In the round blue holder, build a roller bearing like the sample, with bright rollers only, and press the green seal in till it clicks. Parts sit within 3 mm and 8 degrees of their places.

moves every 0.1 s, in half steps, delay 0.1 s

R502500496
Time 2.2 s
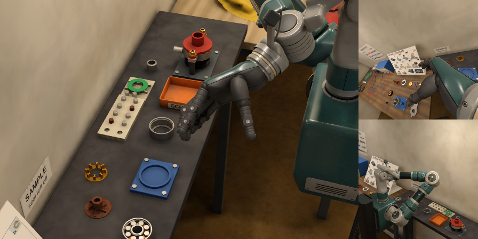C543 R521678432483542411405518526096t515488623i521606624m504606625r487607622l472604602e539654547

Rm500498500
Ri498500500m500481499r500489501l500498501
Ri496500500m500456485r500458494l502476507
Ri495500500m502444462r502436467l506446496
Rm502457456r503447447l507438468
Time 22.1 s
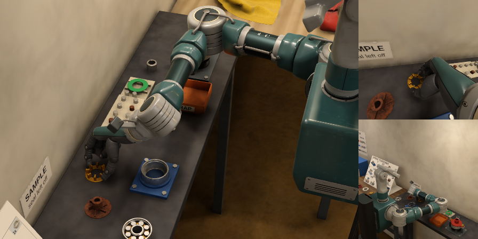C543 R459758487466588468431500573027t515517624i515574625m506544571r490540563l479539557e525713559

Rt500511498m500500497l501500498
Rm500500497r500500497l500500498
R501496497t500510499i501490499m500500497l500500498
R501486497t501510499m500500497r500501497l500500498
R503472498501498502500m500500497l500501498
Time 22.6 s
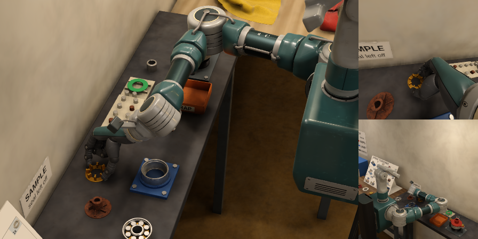C543 R459758487466588468431500573027t514517624i515574625m506544567r490540559l479540554e525713559

R508462497501488502500t501509499i501491499r500501498
R515456498500478500500t501507499i501493499m500501498r500501499
R527458497500470500500t501505499i501495499m500501500r499501500
R539466494500466500500t500504500i500496499m500500502r499501501l500500501
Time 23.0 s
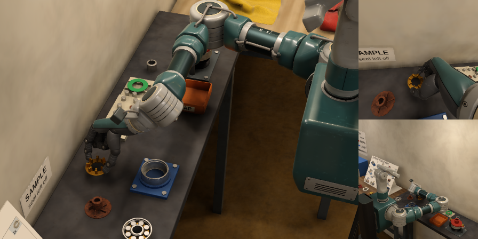C543 R460751486468588465426500567028t515517624i515574626m506544564r490541557l479541552e526709562

R543476494500464500500t500503500m500499504r500500503l500500502
R545482493500464500500t500507499i500494499l500499503
R546488494500464500500t501512498i501490498m500500501r500500501l501500501
R543492494500464500500t501513498i502488498m500501498r500501498l500501499
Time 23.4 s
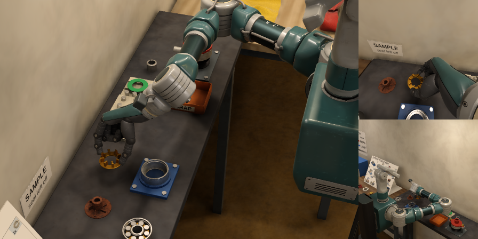C543 R468746485477588459413500549029t515516624i515574625m506544566r490542559l478541553e533706570

R543496494499464498500
R545498493499462498500m500501497r500501497l500501498
R548500493500462500500l500500498e535496530
R550502492500464500500e533494526
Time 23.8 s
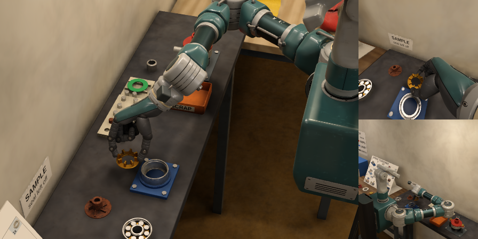C543 R479745484490588454402500521028t515517624i515574625m506545565r490543558l478542553e540706578

R550506492500466500500
R545508493500470500500
R536508494500478500500
R527508494499484498500
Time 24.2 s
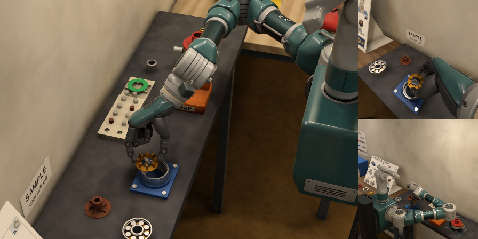C543 R489746483501588453400499497028t515517624i515574625m506545563r490543556l478541551e546706583

R516504495
hold
hold
hold
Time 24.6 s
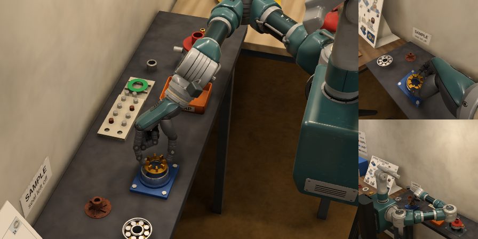C543 R493747482505588453401500489028t515517624i515574625m506545563r490543556l478541551e548706584

hold
R500506496
R498512494
R500516496500502500500
R501514497
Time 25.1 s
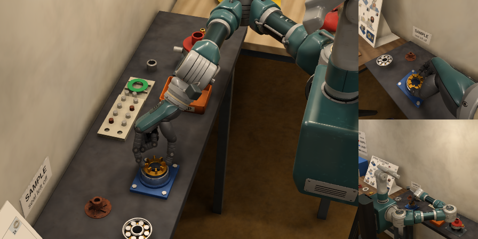C543 R492748482505588453401500490028t515517624i515574625m506545563r490543556l478541551e548707584

R503510498
R501504497
R501500497
hold
hold
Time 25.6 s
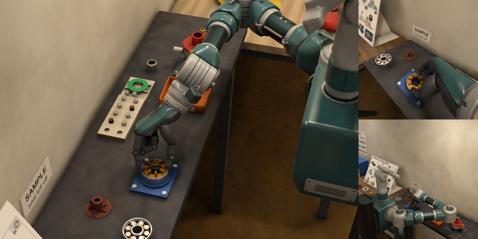C543 R492750482505588453400500490028t515517624i515574625m506545563r490543556l478541551e547709584

hold
R500500500
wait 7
Rt501506499i500495499
Rt500501500i500499500
Rt500499500i500501500
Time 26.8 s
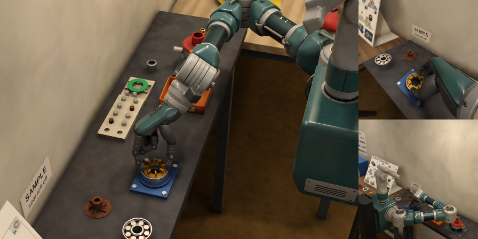C543 R492750482505588453400500490028t515516624i515574625m506545563r490543556l478541551e548709584

Rt500499500i500502500
Rt500498500i500503500
Rt500498500i500504500
Rt500495500i500508500m500499504r500499502l500499501
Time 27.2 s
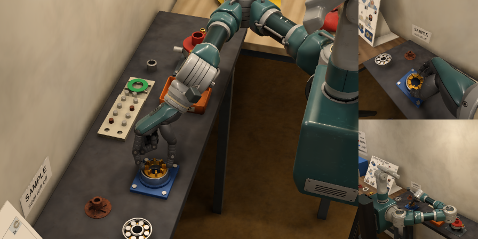C543 R492750482505588453400500490032t515514624i515576625m506545563r490543556l478541551e548709584

Rt501497500m500499507r500497504l501498505
Rm500498508r500498506l500499504
Rm500500506r500499504l501499503
R502494499t500501500m500500504r500500503l500500502
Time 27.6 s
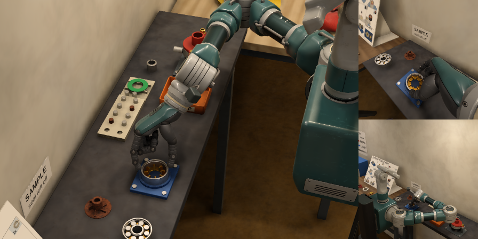C543 R492750482505588453400500490037t515511624i515583625m506543571r490540561l478540555e548709584

R502484499r500500502
R501482497m500500502r500500502l500500502
Rr500500502
Rr500500502l501500502
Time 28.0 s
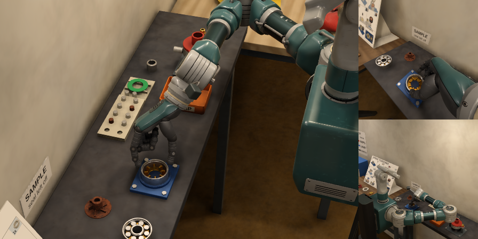C543 R492748482505588453400500490037t515512624i515583625m506543574r490540564l478539557e548707584

Rr500500502
hold
R502492503503502501500t500505500i500495500l500500501
R502482515503504501500
R501474539502508499500i500495500
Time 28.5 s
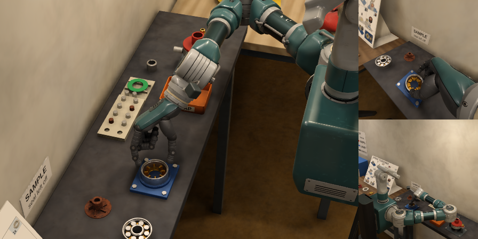C543 R492747483504589454400500491034t515514624i515581625m506543574r490540566l479539559e548707584

R501474568502514499500t500499500i499500500
R500478590503518501500t500504500i500495500m500500499r500500499
R501482599503522501500t500501500i500498500m499500500r499500500
R501488602503524498500t500502500m500500499r499500500e581494534
